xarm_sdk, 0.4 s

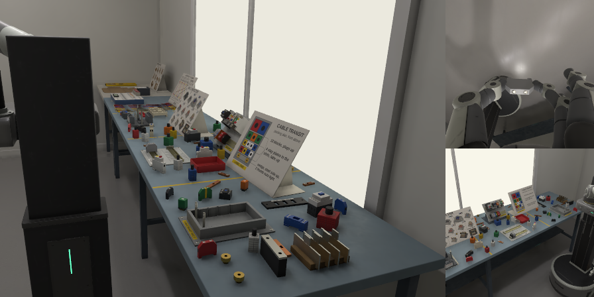R 515 491 104, 1 0 -100, 89 -45 1, 49, tips 0 -38 175, 30 95 176, 0 35 178, -30 95 176. Base. Camera -1205 -64 608, 89 -34 -29, -35 -94 3
arm.set_servo_cartesian([515.1, 490.5, 103.6, 179.7, -0.3, 63.0])
arm.set_gripper_position(274)
arm.move_thumb(0.0, -37.7, 175.4)
arm.move_index(30.3, 95.3, 175.8)
arm.move_middle(0.0, 34.8, 177.6)
arm.move_ring(-30.3, 95.1, 176.4)
base.move(0.0, 0.0, 0.0)

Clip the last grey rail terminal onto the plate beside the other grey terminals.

arm.set_servo_cartesian([516.2, 488.4, 103.7, 179.6, -0.2, 62.5])
arm.set_gripper_position(189)
arm.move_thumb(0.0, -13.6, 168.4)
arm.move_index(30.3, 94.9, 176.0)
arm.move_middle(0.0, -2.2, 164.6)
arm.move_ring(-30.3, 94.7, 176.5)
base.move(-49.7, 3.2, -7.5)
